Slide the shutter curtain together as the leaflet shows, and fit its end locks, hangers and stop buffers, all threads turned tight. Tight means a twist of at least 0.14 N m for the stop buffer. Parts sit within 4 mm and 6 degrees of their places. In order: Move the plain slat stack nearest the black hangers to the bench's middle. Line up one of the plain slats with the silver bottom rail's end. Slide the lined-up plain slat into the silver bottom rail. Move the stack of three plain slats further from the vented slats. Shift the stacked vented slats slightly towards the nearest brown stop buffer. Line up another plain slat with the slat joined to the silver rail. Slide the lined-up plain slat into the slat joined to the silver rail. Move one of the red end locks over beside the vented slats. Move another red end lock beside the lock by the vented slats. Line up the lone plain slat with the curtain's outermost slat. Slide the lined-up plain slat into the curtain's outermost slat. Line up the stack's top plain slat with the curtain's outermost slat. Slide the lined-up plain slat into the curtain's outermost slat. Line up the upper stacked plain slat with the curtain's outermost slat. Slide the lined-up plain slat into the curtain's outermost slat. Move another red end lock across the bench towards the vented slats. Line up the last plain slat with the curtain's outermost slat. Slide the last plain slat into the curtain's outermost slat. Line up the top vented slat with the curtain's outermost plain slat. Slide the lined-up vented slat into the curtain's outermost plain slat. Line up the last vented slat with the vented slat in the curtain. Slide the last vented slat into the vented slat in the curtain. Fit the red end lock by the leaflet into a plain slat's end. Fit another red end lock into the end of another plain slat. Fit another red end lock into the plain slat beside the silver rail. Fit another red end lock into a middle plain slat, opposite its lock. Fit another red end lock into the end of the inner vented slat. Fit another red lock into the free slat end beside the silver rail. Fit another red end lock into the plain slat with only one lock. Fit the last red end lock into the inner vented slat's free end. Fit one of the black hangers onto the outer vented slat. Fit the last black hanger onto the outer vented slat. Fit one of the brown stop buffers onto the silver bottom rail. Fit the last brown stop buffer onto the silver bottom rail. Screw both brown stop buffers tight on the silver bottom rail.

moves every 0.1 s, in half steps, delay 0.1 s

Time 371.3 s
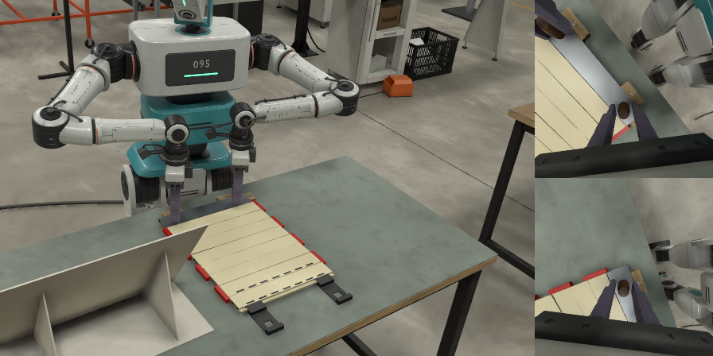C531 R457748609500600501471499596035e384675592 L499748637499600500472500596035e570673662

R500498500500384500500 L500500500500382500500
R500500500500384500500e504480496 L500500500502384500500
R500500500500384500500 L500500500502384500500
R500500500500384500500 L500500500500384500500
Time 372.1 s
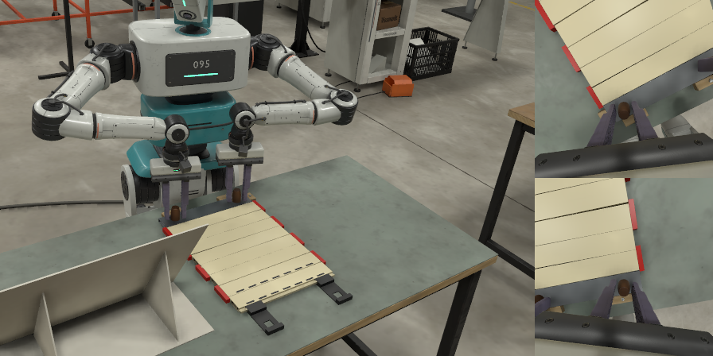C531 R457748609500600500411500454035e385670590 L499748637500600500411500454035e569682664

R500500500500384500500 L500500500500384500500
R500500500500384500500e506482497 L500500500500382500500e495520505
R500500500500388500500 L500500500500388500500
R500500500498404500500 L500500500500404500500
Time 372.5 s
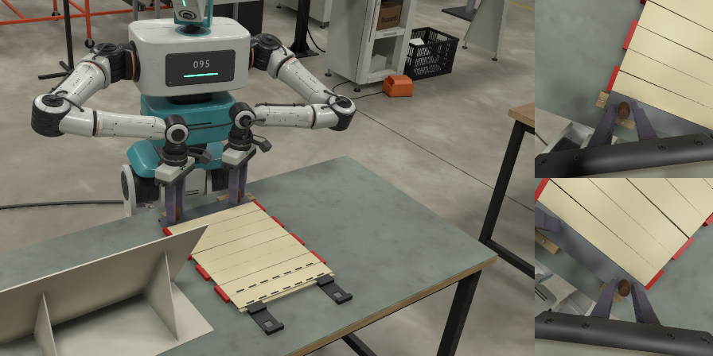C531 R457748609500600500478500402035e386667590 L499748637500600500477500403035e568687665

R500500500498428500500 L498500500500428500500
R500498500500462500500 L500500500500462500500
hold
hold
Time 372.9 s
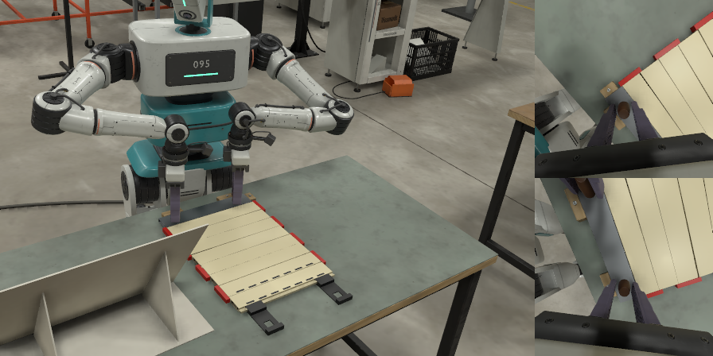C531 R457748609500600500512500401035e386666590 L499748637500600500511500401035e568690666

R500500500500500500473 L500500500500500500472
hold
hold
hold
hold
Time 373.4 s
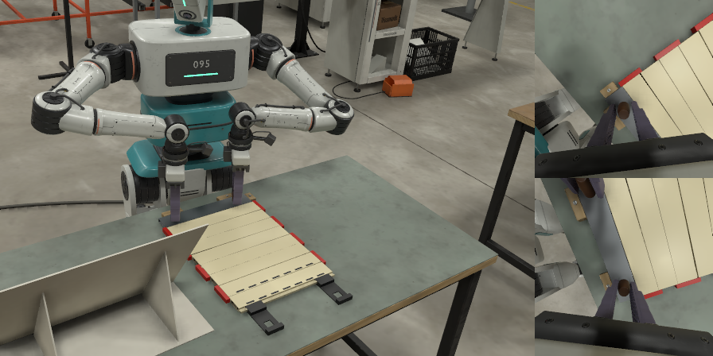C531 R457748609500600500512500401025e386666590 L499748637500600500511500401035e568690666

hold
hold
hold
hold
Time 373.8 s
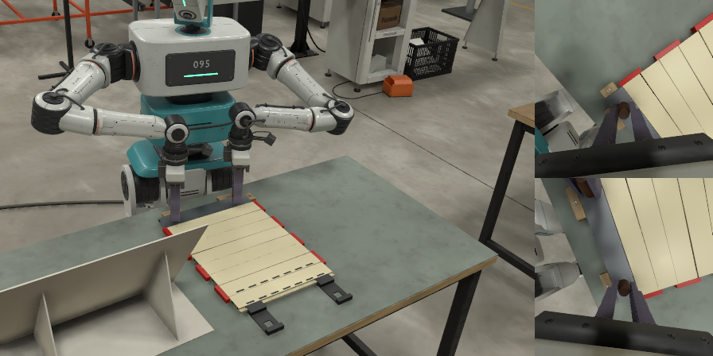C531 R457748609500600500512500401025e386666590 L499748637500600500511500401024e568690666

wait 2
R500500502500522500500 L500500502500522500500
R502500504500552500500 L502500504500554500500
R504502504500580500500 L503500506500584500500e510476497
R502502504502600500500 L503500506500604500500
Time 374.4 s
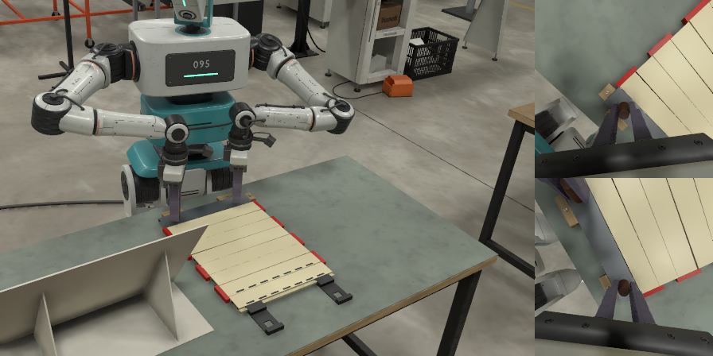C531 R457748609500600499486499401025e386667590 L499748637500600500484500401024e568687665

R502502504502610500500 L503500506500614500500
R502502504502614500500e502508502 L503500506500618500500
R502502504500614500500 L503500506500618500500
R502502504500614500500 L503500506500618500500
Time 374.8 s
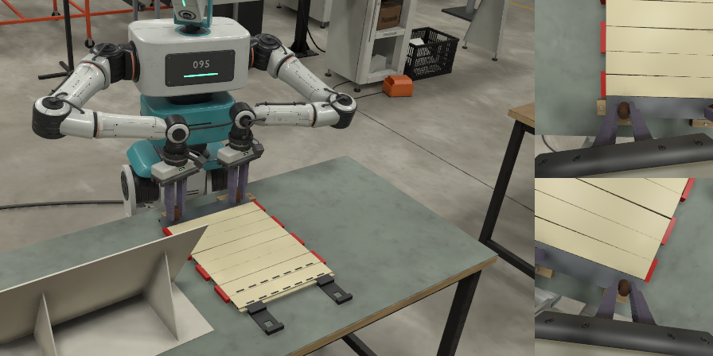C531 R458748609500600500417499444025e386669590 L499748637500600500415500447024e569682664

R502502502502614498500 L505500505500616500500
R502502502500614498500 L505500505500616500500e505472495
R502502502500612500500 L505500505502618500500
R502502504500612498500e498512502 L505500505502618498500
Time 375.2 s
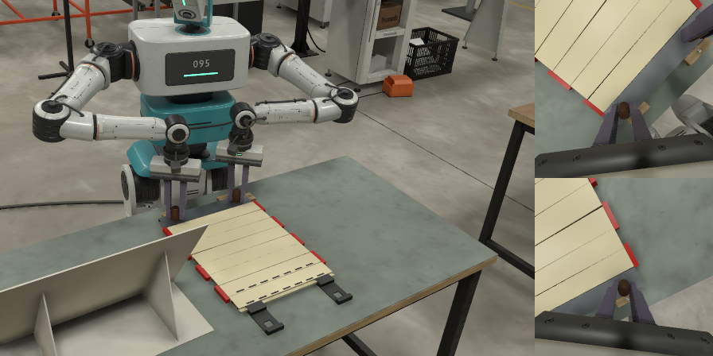C531 R458748609500600499403500525025e386673591 L499748637499600499405499531024e570677663

R500502504500614498500 L505500505500618498500
R500502502502614500500 L505500505502618498500
R500502502502604500500 L505500505502606498500
R498502502500588500500 L500500504500590500500
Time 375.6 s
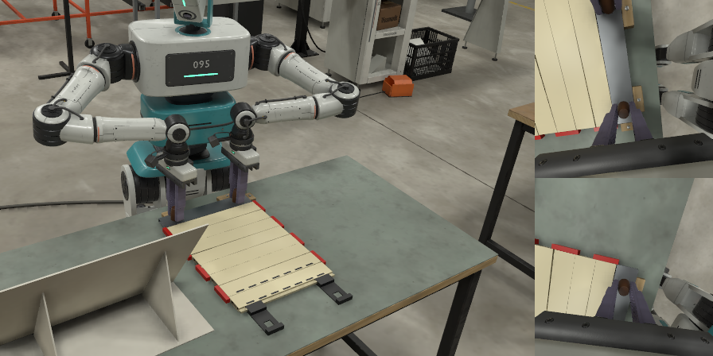C531 R458748609500600500452500588026e385675591 L499748637500600500462500592025e570673662

R496502502500558500500 L498500504500558502500
L496500504500526500500
R493500505 L495500507
L493500507
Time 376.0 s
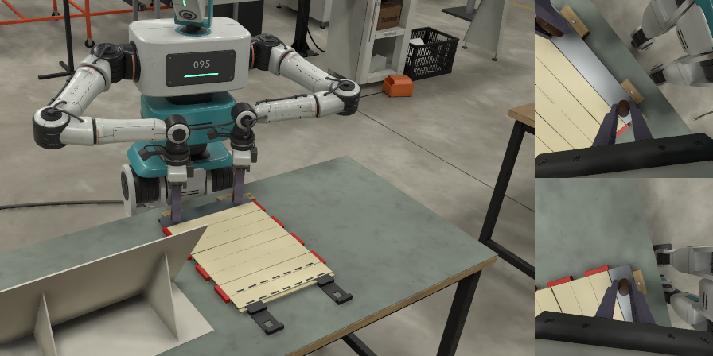C531 R458748609500600500484501599025e385676592 L500748637500600499495501600025e570672662

R493502507
hold
R493502507502502502500
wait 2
R498500500500500500500 L498500500500500500500
hold
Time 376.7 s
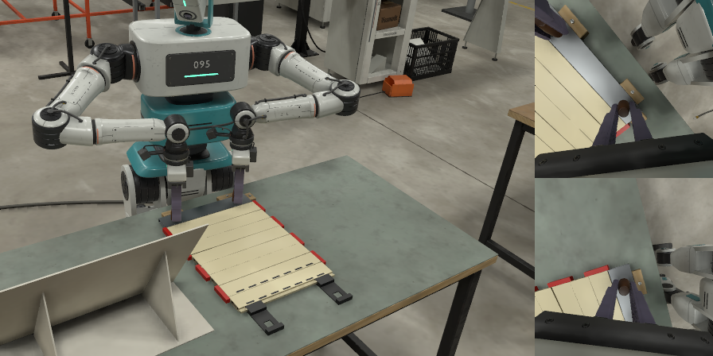C531 R458748609501600499484501599025e384676592 L500748637501600499495501600025e570672662

hold
R498500502
R500500500 L500500500
hold
hold
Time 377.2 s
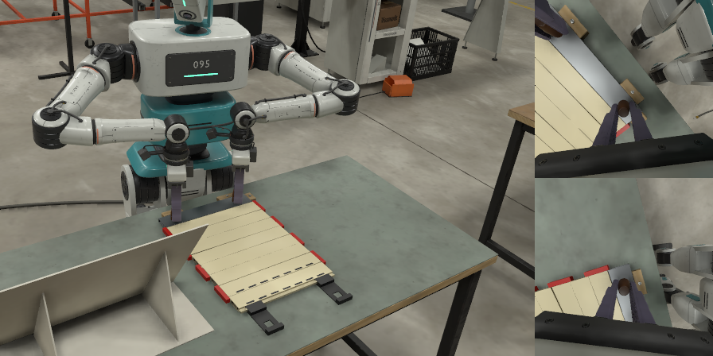C531 R458748609501600499484501599025e385676592 L500748637501600499495501600025e570672662

hold
R500500500500500500512 L500500500500500500512
hold
hold
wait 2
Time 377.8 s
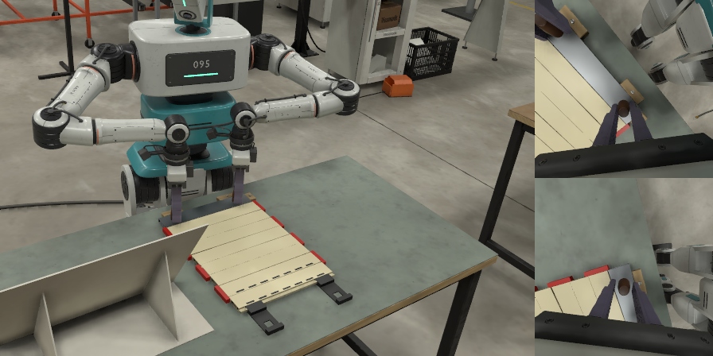C531 R458748609501600499484501599037e385676592 L500748637501600499495501600037e570672662

hold
hold
hold
R500500500500500500471 L500500500500500500471
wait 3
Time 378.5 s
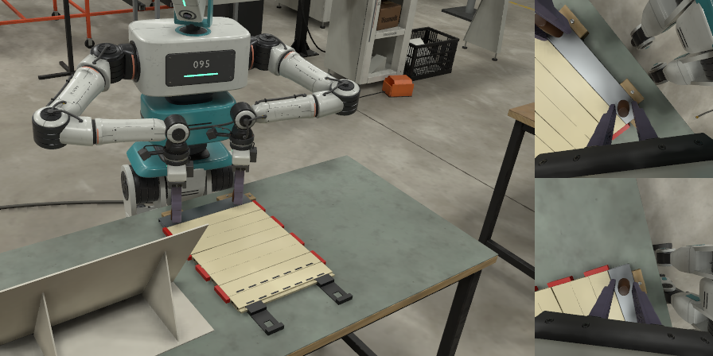C531 R458748609501600499484501599037e385676592 L500748637501600499495501600025e570672662

hold
hold
R498500502500504500500 L498500502502510500500
R496500504502516502500 L497500506502532502500
